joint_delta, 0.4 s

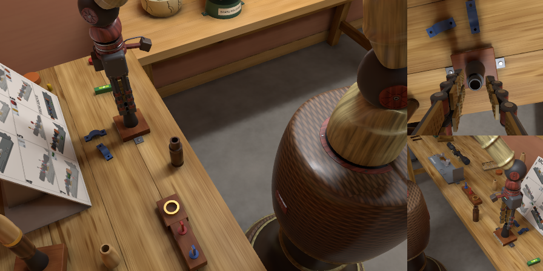R joints 35 19 31 86 0 44 -35, 514 -339 964, -1 0 -100, 0 -100 0, 33. Torso joints 261. Camera 521 362 1632, -19 -60 -77, -95 32 -1

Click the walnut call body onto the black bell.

R500490497504502504498515
